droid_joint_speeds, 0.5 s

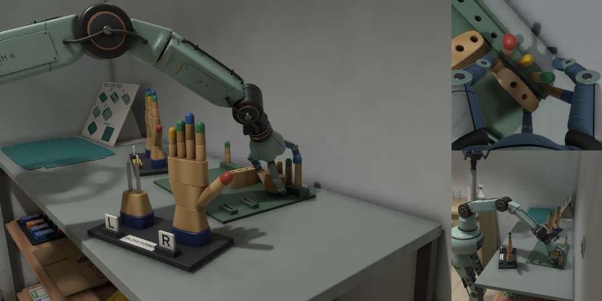R joints 14 63 56 41 29 29, 783 -124 63, 58 16 -80, 27 -96 0, 106, tips 0 -65 146, 48 28 147, -53 32 146. Torso joints 313. Base. Camera 24 -882 372, 59 78 -22, 79 -61 -3

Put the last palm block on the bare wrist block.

[0.04, -0.46, 0.57, 0.19, 0.02, -0.33, 0.26, 0.000, -0.004, 0.001, 0.004, 0.003, 0.000, -0.004, 0.005, 0.001, 0.000, 0.000, 0.000, 0.000]
